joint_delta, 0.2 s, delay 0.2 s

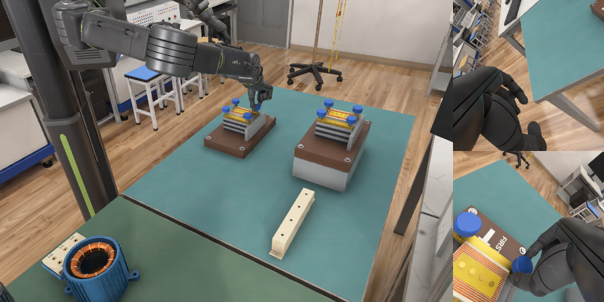R joints 88 46 -112 99 80 -30 8, 539 -131 108, 0 0 -100, 64 77 0, 11, tips 15 23 104, 13 55 105, 5 38 58, -8 34 53, -18 34 47. L joints 102 82 -115 125 65 -44 30, 453 289 181, 0 0 -100, -93 38 0, 16, tips 14 -20 90, 14 -59 92, 5 -36 62, -8 -34 55, -18 -33 50. Torso joints 739. Base. Camera 354 -1074 617, 7 81 -58, 99 -11 -3

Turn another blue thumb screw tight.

R500500500500500499501504t487498500i511501500m500500499r500500500l500500500 L500499500499500500500499t500500500i500501500m500500500r500500500l500500499 B500500500
